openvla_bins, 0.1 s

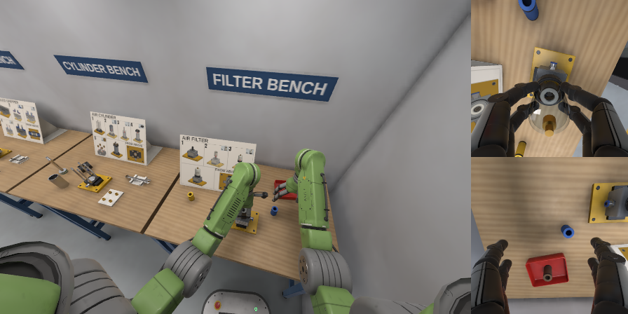R 252 193 709, 0 71 71, -97 -18 18, 126, tips 19 -74 146, 18 74 147, -18 74 146, -18 -74 146. L 38 237 713, 0 71 71, -6 71 -71, 32, tips 19 24 146, 18 -24 146, -18 -25 146, -18 23 146. Base. Camera 788, 0 -71 -71

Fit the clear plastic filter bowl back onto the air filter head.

128 128 128 128 128 128 255 128 128 128 128 128 128 128 128 128 128 128 128 128 129 129 128 128 128 35 128 128 128 128 128 128 128 128 128 128 128 128 128 128 128
